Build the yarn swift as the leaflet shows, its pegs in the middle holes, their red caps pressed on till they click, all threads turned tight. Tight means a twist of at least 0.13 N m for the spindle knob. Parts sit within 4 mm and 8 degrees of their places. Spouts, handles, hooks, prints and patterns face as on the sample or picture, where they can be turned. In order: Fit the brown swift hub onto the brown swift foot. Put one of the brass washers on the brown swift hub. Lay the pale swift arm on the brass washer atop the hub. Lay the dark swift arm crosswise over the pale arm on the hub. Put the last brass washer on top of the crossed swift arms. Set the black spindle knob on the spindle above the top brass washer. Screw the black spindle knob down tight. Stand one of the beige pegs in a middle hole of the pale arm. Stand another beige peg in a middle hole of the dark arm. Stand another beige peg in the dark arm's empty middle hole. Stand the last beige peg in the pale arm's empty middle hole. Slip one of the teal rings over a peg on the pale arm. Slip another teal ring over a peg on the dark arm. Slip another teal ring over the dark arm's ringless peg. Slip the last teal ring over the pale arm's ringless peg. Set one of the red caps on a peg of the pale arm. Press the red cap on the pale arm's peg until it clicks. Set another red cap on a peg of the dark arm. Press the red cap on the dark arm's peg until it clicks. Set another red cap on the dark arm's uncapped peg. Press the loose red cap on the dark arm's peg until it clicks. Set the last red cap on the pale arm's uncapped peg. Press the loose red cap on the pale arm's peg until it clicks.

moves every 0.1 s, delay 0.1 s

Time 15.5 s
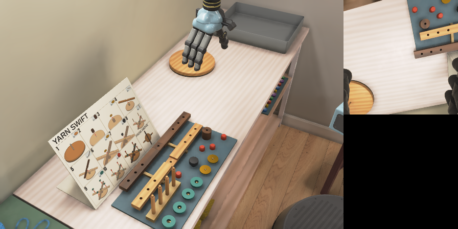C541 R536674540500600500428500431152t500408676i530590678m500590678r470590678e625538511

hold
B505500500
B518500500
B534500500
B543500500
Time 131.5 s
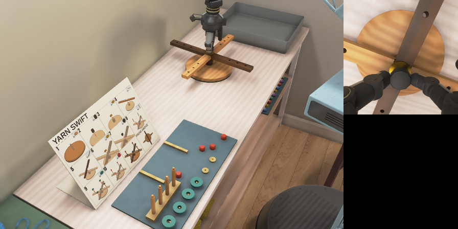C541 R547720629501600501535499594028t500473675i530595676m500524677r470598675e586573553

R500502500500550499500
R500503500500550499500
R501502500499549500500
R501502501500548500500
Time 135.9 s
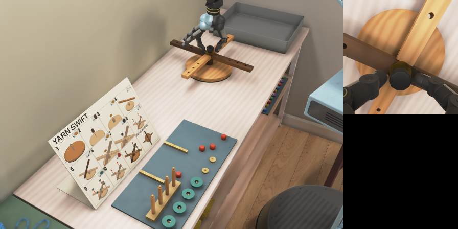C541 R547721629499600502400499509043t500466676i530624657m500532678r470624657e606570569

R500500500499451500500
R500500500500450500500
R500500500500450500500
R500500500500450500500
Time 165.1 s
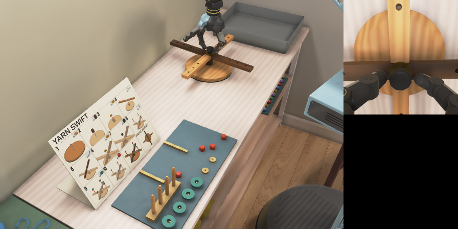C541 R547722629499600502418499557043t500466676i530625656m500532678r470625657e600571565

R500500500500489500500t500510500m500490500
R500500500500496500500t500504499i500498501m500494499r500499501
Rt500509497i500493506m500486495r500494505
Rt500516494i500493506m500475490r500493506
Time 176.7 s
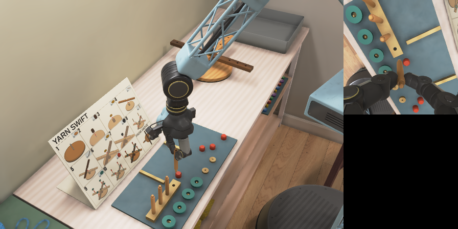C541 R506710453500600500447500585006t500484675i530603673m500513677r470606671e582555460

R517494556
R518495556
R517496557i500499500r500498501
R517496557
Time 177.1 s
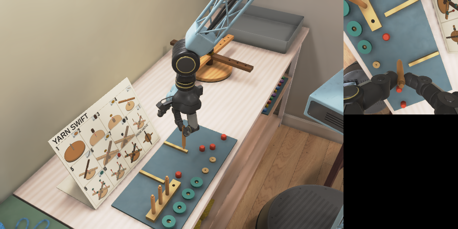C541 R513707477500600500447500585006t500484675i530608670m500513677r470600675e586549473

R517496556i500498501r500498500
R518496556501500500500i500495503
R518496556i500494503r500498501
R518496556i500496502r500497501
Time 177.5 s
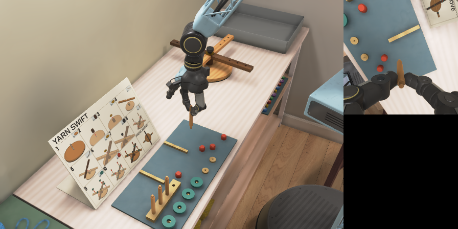C541 R520706501500600500447500585006t500484675i530604673m500513677r470597675e589545487

R517496556i500497501e507496525
R517496556i500497501
R517496556
R517496557i500496502
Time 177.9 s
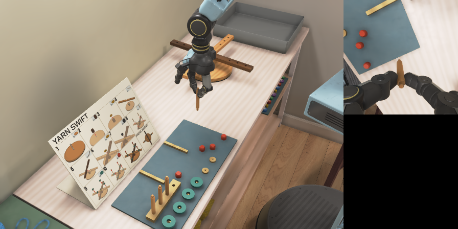C541 R527704525500600500447500585006t500484675i530598675m500513677r470594676e592543499

R517496557
R517495556
R518496556
R518496556
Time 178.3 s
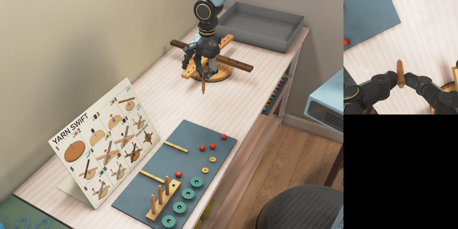C541 R535702549500600500447500585006t500484675i530595676m500513677r470594676e596542511

R517496556
R517496556
R518496556
R517496556
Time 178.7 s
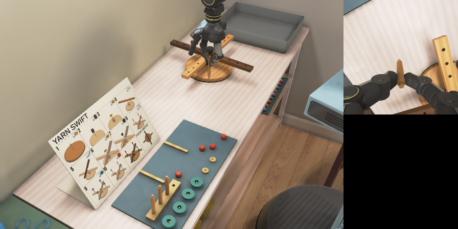C541 R542701573500600500447500585006t500484675i530595676m500513677r470594676e600543524

R517496556
R518496556
R518496556
R517496556501500500500
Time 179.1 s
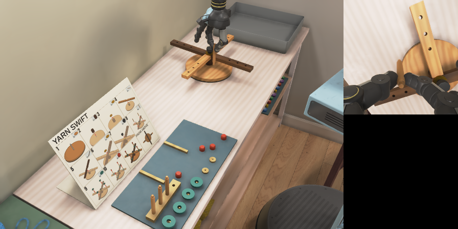C541 R549699598500600500447500585006t500484675i530595676m500513677r470594676e603546536

R517496556
R518496556
R518496556
R517496556
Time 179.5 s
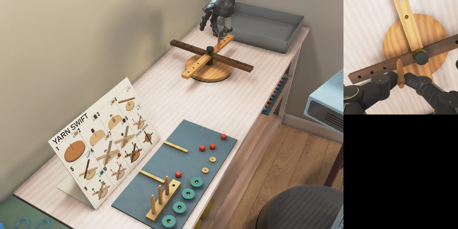C541 R556697622500600500447500585006t500484675i530595676m500513677r470594676e606551548

R517496556
R517497556
R517498555
R515504549
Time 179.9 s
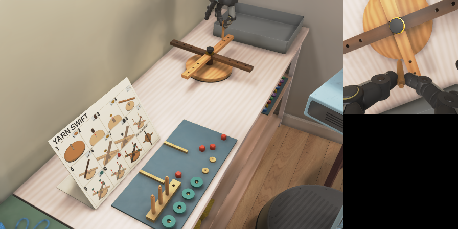C541 R564696646500600500447500585006t500484675i530595676m500513677r470594676e610559561

R512511539
R507516523
R503516509
R500509501
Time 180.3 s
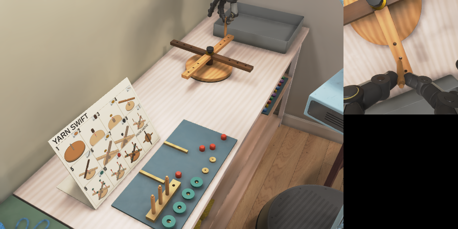C541 R568701660500600500447500585006t500484675i530595676m500513677r470594676e611569572

hold
hold
hold
hold
R500500500
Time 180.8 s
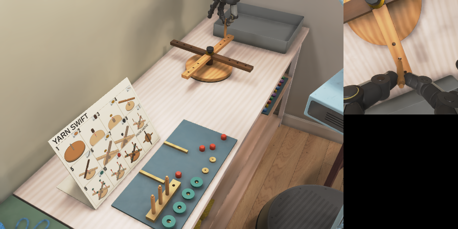C541 R568702660500600501447500585006t500484675i530595676m500513677r470594676e611570573

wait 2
R501504499502500501500
R501508498503500502500
R501509497
R501508499
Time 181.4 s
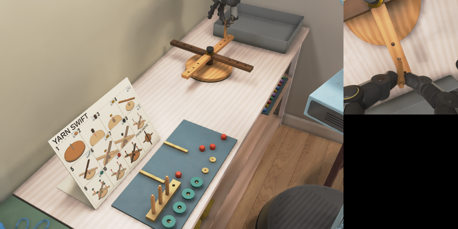C541 R568704660499600503447497585006t500484675i530595676m500513677r470594676e611569572

R501509501499500501500
R502510502498500502500
R502509503498500502500
R501508502
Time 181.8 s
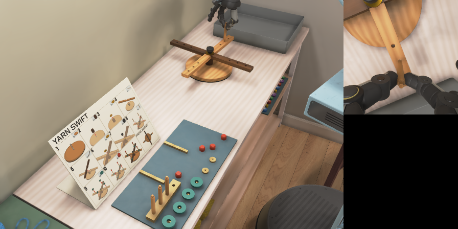C541 R568708660497600502447497585006t500484675i530595676m500513677r470594676e612571574

R500505500
hold
hold
R500505500
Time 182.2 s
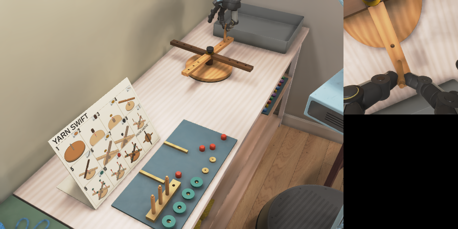C541 R569709660496600501447497585006t500485675i530595676m500514677r470594676e612572575

R500508500
R500511500499500500500
R500511499
R500509499
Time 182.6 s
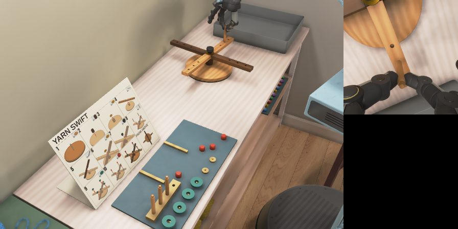C541 R569711661496600501447497585006t500485675i530595676m500514677r470594676e612573576

hold
hold
hold
R500501499500500500500
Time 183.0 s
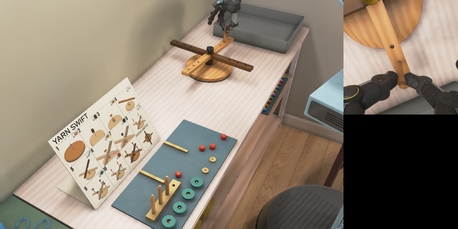C541 R569712661496600501447497585006t500485675i530595676m500514677r470594676e612574577

R500497498t500519492m500469484
R499495497502500499500t500507498m500489496
R498494497503500498500t500499500m500499500
R498495498502500498500m500501500
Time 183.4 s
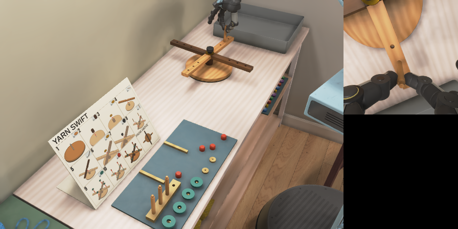C541 R568710660497600502447496585007t500484675i530595676m500514678r470594676e612573575

hold
Rt500500499m500500499
Rt500498499m500502499
Rt500492500i500510495m500507500r500510495
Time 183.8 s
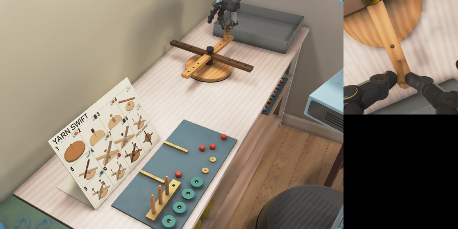C541 R568710660498600503447496585011t500482675i530595676m500516678r470594676e611572574

Rt500490500i500517491m500509500r500517491
Rt500493501i500521487m500506500r500517491
R500499499t500497501i500518487r500519487
R500493499i500513490r500514490
